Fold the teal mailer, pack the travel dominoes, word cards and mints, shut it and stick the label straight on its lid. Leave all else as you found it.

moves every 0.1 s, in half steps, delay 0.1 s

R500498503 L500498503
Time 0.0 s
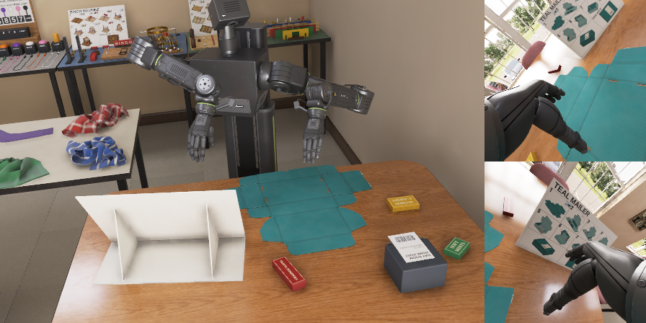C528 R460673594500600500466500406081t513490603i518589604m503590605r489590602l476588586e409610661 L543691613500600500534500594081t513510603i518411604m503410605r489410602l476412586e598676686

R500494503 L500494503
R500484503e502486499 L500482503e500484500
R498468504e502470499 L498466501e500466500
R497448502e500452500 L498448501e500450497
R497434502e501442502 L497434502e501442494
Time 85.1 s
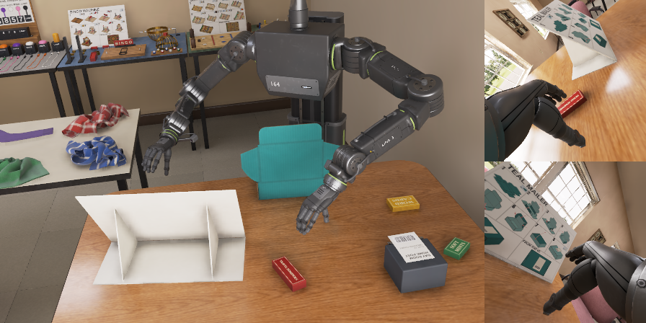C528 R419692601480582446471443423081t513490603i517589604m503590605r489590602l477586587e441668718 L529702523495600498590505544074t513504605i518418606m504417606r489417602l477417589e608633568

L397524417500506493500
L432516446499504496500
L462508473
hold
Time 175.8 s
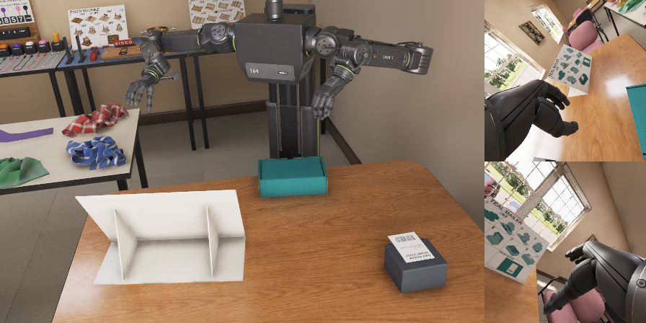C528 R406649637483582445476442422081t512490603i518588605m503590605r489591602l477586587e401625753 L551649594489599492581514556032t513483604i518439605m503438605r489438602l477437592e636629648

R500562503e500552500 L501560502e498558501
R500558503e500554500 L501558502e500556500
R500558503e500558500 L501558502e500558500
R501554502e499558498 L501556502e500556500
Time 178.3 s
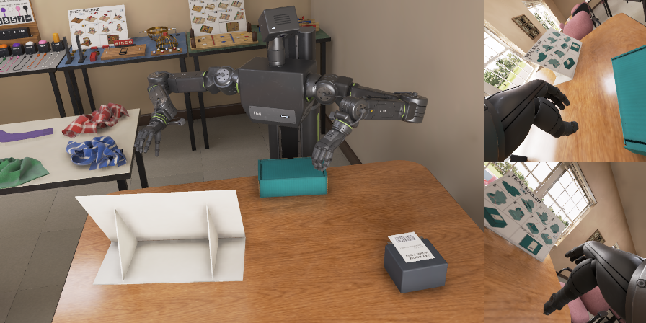C528 R406692637483582445476442422081t512490603i518588605m503590605r489591602l477586587e401669753 L551692593489599492581514556032t513483604i518439605m503438605r489438602l477437592e636672647

L564484426480446507500
L594476393471424512500
L605474380467414513500
L607472376467410513500
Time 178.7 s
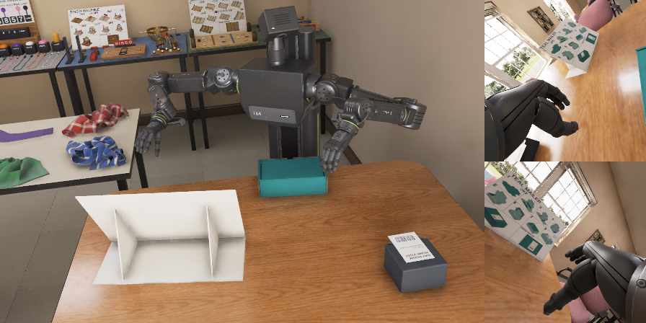C528 R406692637483582445476442422081t512490603i518588605m503590605r489591602l477586587e401669753 L559690582488597480564523574032t513483604i518439605m503438605r489438602l477437592e635682649

L608472375465408514500
L606472375465410514500e498476484
L605472377464412512500e491468472
L592474390467422510500e484474462
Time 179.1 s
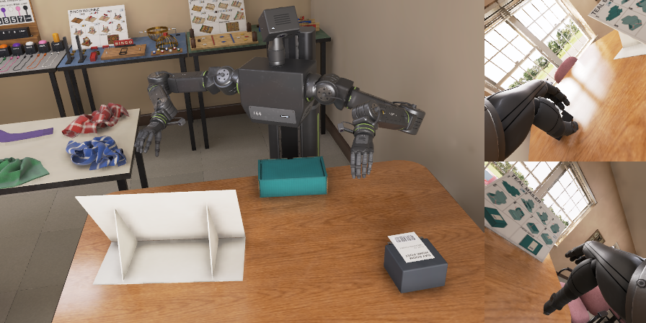C528 R406692637483582445476442422081t512490603i518588605m503590605r489591602l477586587e401669753 L576686561495591460521540589032t513483604i518439605m503438605r489438602l477437592e634681648

L579478409473434508500
L551484441481456505500
hold
hold
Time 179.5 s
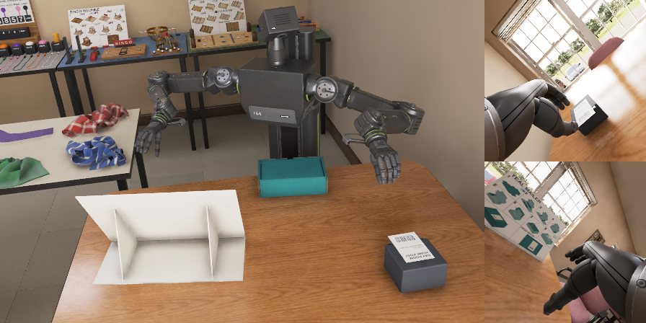C528 R406692637483582445476442422081t512490603i518588605m503590605r489591602l477586587e401669753 L588683547507586449489551585032t513483604i518439605m503438605r489438602l477437592e631681642

hold
hold
hold
L506534485478498497500
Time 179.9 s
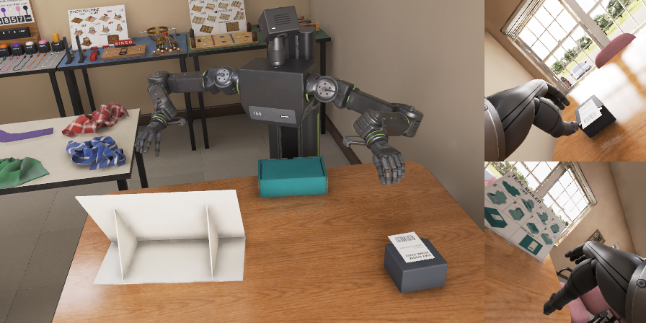C528 R406692637483582445476442422081t512490603i518588605m503590605r489591602l477586587e401669753 L588682546508585448487553584032t513483604i518439605m503438605r489438602l477437592e630682642

L513570470458498494500
L519604458440496490500
L520614454434498490500
L520612454438498487500e428652534
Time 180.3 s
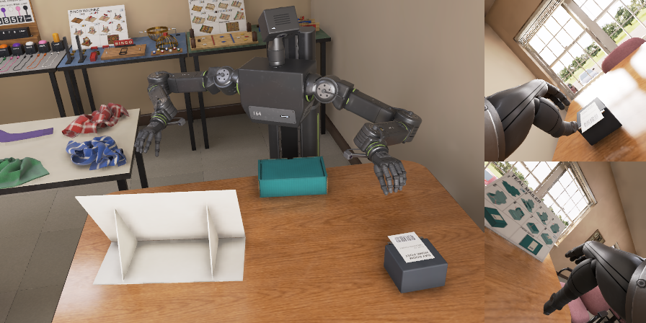C528 R406692637483582445476442422081t512490603i518588605m503590605r489591602l477586587e401669753 L590689541511575435487566574032t513483604i518439605m503438605r489438602l477437592e629689645

L518604454446498488500e410640523
L512586450462498489500e411604505
L508566448477500493500
L507542447
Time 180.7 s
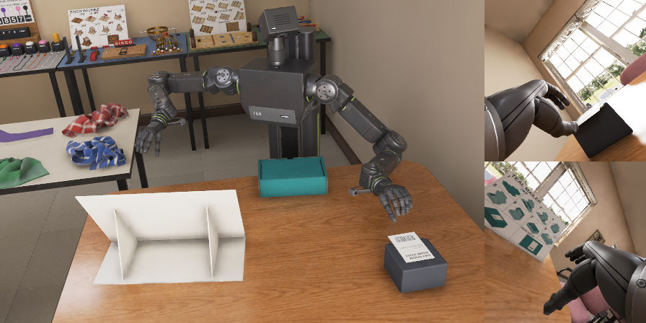C528 R406692637483582445476442422081t512490603i518588605m503590605r489591602l477586587e401669753 L593705533515551415490586550032t513483604i518439605m503438605r489438602l477437592e618711649

L507524450
L501500502500500500500
hold
hold
hold
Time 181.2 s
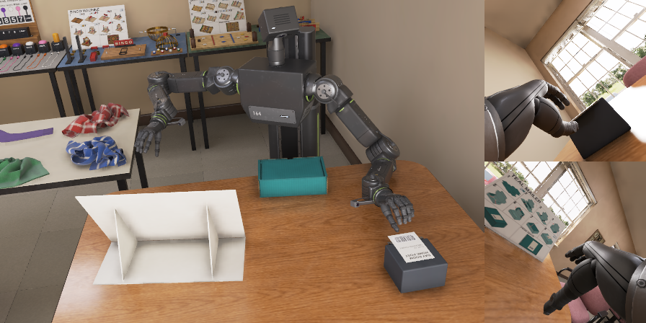C528 R406692637483582445476442422081t512490603i518588605m503590605r489591602l477586587e401669753 L594708529516547413492588546032t513483604i518439605m503438605r489438602l477437592e613714648

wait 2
Le518478494
L500500500e536452485
Le550428477
Le551416474
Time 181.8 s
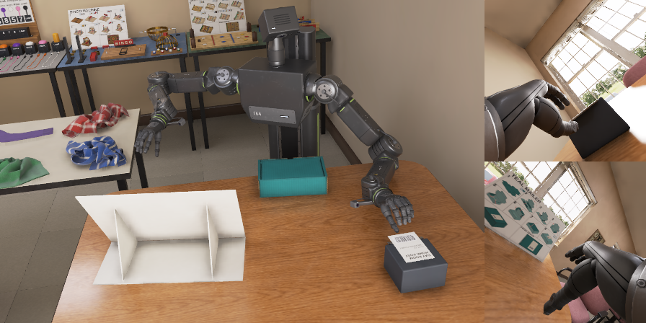C528 R406692637483582445476442422081t512490603i518588605m503590605r489591602l477586587e401669753 L593708529516547413492588546032t513483604i518439605m503438605r489438602l477437592e615712647

Le544414472
Le535416473
Le526426475
hold
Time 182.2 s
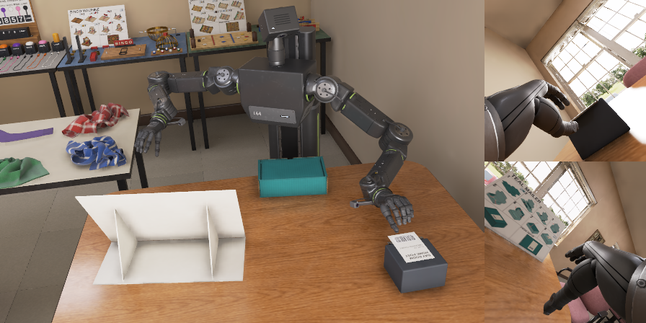C528 R406692637483582445476442422081t512490603i518588605m503590605r489591602l477586587e401669753 L593708529516547413492588546032t513483604i518439605m503438605r489438602l477437592e623699643

hold
hold
hold
hold
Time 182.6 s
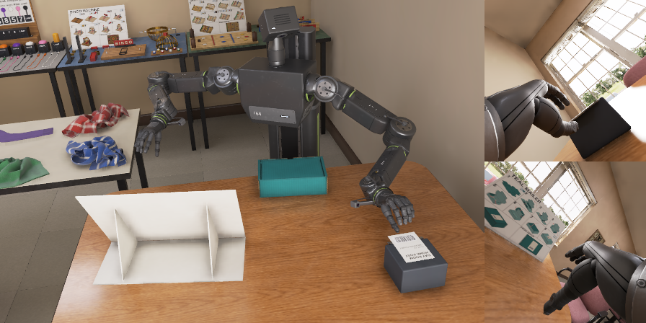C528 R406692637483582445476442422081t512490603i518588605m503590605r489591602l477586587e401669753 L594708529516547413492588547032t513483604i518439605m503438605r489438602l477437592e625693641

L500506493
L501514482500502500500
L504516472
L505512466
L506504465
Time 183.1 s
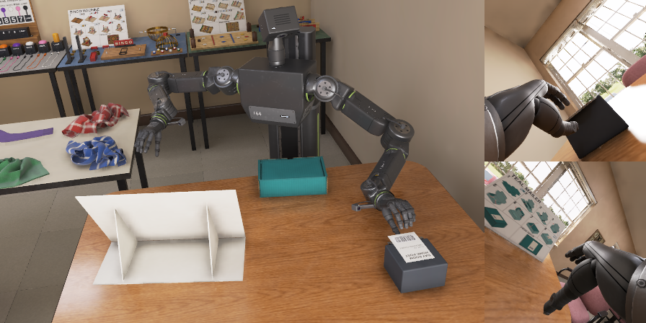C528 R406692637483582445476442422081t512490603i518588605m503590605r489591602l477586587e401669753 L594710526515547413492588547032t513483604i518439605m503438605r489438602l477437592e623694640

L506500465
L505498474
hold
hold
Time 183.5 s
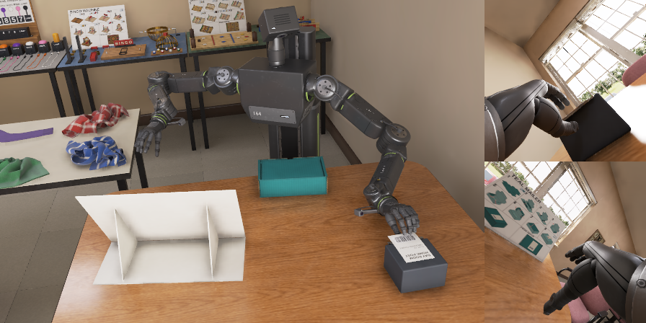C528 R406692637483582445476442422081t512490603i518588605m503590605r489591602l477586587e401669753 L595710521515547413492588547032t513483604i518439605m503438605r489438602l477437592e619697637

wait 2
Lt501493500i500507500m500506500
Lt501483499i501508500m500509500
Lt502483499i501509499m500510498
Lt502484498i500510498m500511497
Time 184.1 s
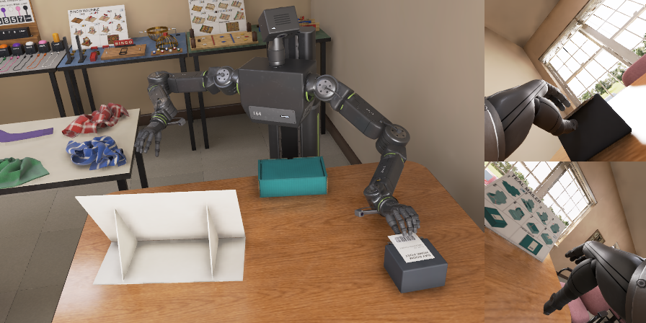C528 R406692637483582445476442422081t512490603i518588605m503590605r489591602l477586587e401669753 L595710520515547413492588547021t513477605i518444605m503443605r489438602l477437592e618697636

Li499510497m500510496
Li499509498m500510497
Lt500496499i499509497m501509496
Lt500493497i499510497m501510496
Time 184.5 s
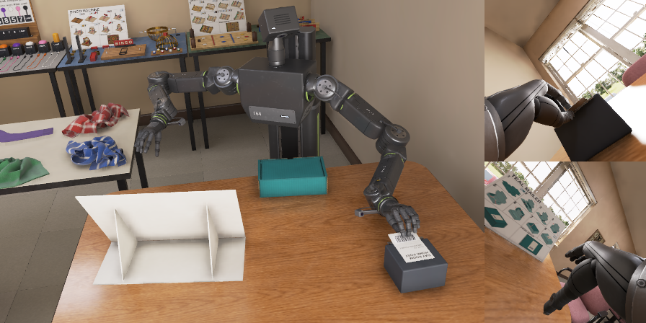C528 R406692637483582445476442422081t512490603i518588605m503590605r489591602l477586587e401669753 L595710520515547413492588547000t515464604i518454603m503454602r489438602l477437592e618697636

Lt500488495i499511495m501510494
Lt500485493i499512494m500511493
Lt500482492i499512494
Lt499480490i499512493m498511492
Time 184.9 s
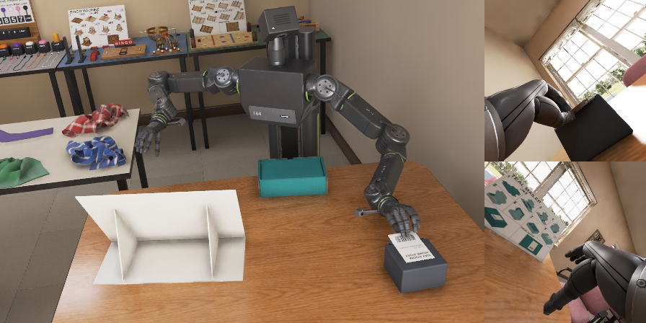C528 R406692637483582445476442422081t512490603i518588605m503590605r489591602l477586587e401669753 L595710520515547413492588546000t514466604i517457603m505456602r489438602l477437592e618697636

Lt500477489
hold
L499496506t496493497i497508495m499506497
L498486507t496488495i495512493m498509495
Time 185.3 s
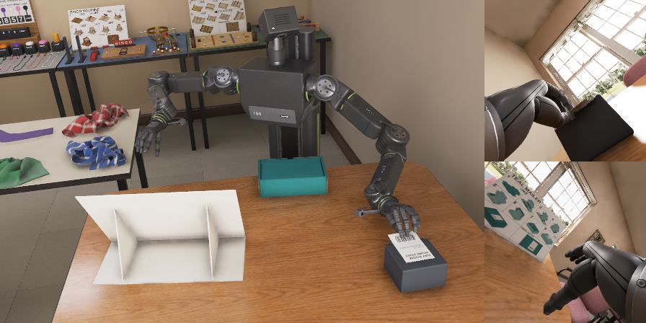C528 R406692637483582445476442422081t512490603i518588605m503590605r489591602l477586587e401669753 L595710520515547413492588546000t515466604i521458603m506456601r489438602l477437592e618697636

L498470511t497484493i495511494e517478502
L499452518t499479490i497509495m499510495e524468505
L496436528t500476488i497506496m500510494e532460509
L494428535i497504498e535454513
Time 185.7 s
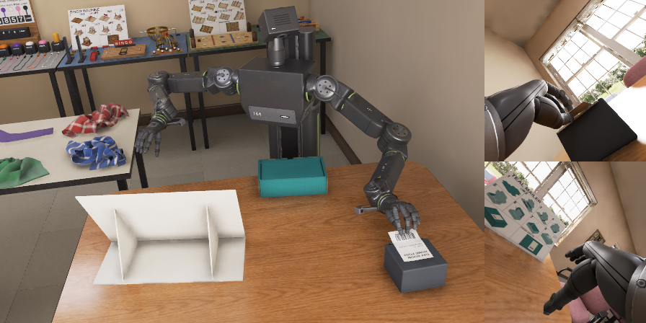C528 R406692637483582445476442422081t512490603i518588605m503590605r489591602l477586587e401669753 L595707521515547413492588547000t512467604i521461601m504458601r489438602l477437592e620695637

L490424550
L488422570
L483420591
L480420606
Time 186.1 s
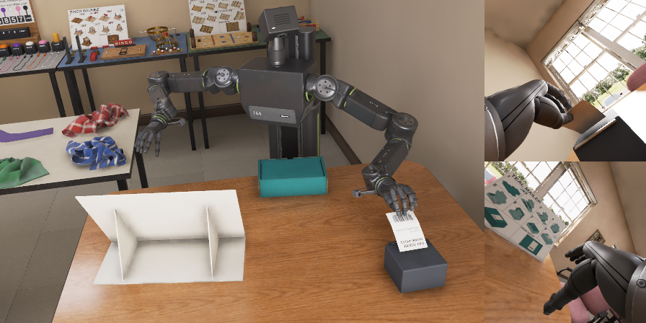C528 R406692637483582445476442422081t512490603i518588605m503590605r489591602l477586587e401668753 L594695528515547413492588547000t512467604i520459602m504459601r489438602l477437592e627686640

L480424609
L479430604
L483446583
L490466553
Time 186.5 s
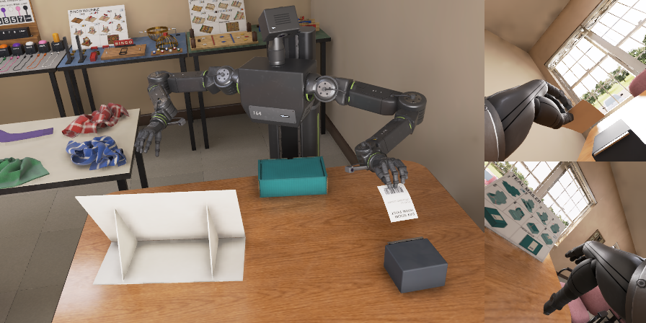C528 R406692637483582445476442422081t512490603i518588605m503590605r489591602l477586587e401669753 L590682546515547413492588546000t512467604i520459602m504459601r489438602l477437592e636665647

hold
L500494510
hold
hold
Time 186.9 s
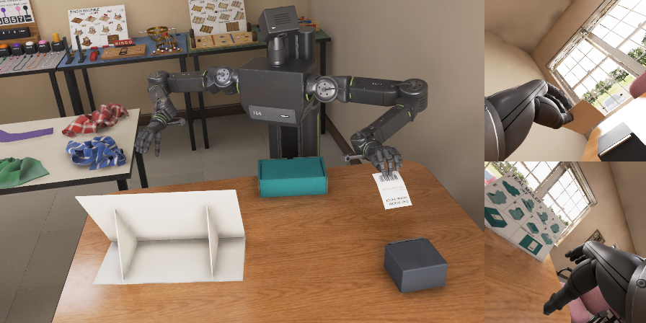C528 R406692637483582445476442422081t512490603i518588605m503590605r489591602l477586587e401669753 L590679550515547413492588547000t512467604i520459602m504459601r489438602l477437592e637661648

B499500501
B494497506
B484492516
B472486528
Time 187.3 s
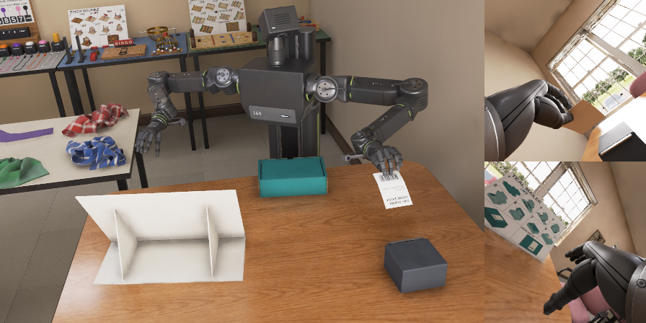C528 R407692637483582445476442422081t512490603i518588605m503590605r489591602l477586587e401668754 L592680552516548414491588547000t512467604i520459602m504459601r489438602l477437592e638660653

B461481539
B452476547
B445472554
B442469558
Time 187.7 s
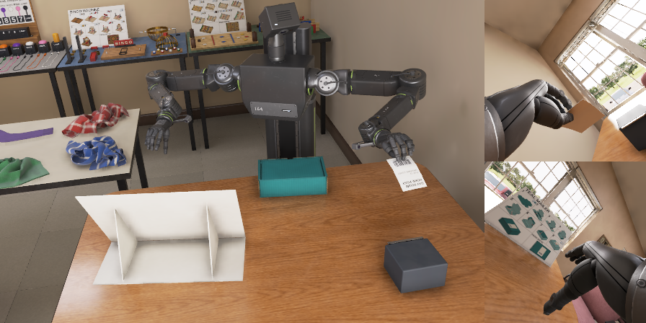C528 R416692642489582443484442420081t512490603i518588605m503590605r489591602l477586587e398668757 L608679575524547415487588546000t512467604i520459602m504459601r489438602l477437592e644660677

B441468560
B442469558
B445471555
B451475548
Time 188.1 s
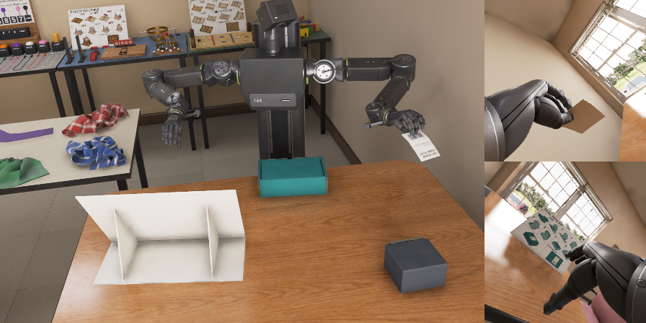C528 R429692651498582442498442418081t512490603i518588605m503590605r489591602l477586587e393669761 L629679617538547421480588543000t512467604i520459602m504459601r489438602l477437592e648661724

B460480540
B471485529
B483491518
hold
